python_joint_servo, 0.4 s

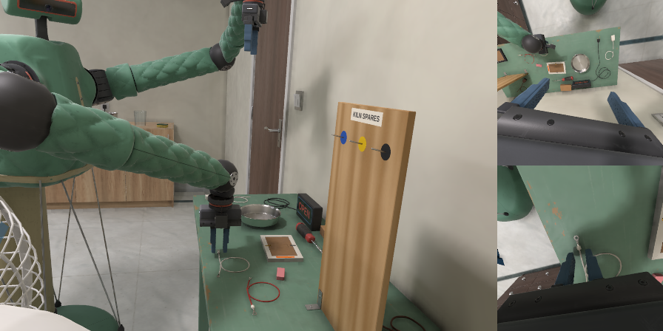R joints 91 45 -112 109 -97 69 -43, 715 -193 27, 0 0 -100, 95 31 0, 21. L joints 108 30 -74 93 -72 113 -110, 737 63 582, 0 0 -100, 0 100 0, 110. Torso joints 662. Camera 919 -1061 477, -15 96 -23, 99 16 5
right.servo_j([1.587, 0.783, -1.963, 1.904, -1.697, 1.204, -0.743])
right.gripper.move(0.021)
left.servo_j([1.879, 0.516, -1.285, 1.630, -1.263, 1.975, -1.925])
left.gripper.move(0.110)
torso.move(0.662)

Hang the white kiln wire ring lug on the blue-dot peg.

right.servo_j([1.574, 0.785, -1.966, 1.897, -1.706, 1.194, -0.739])
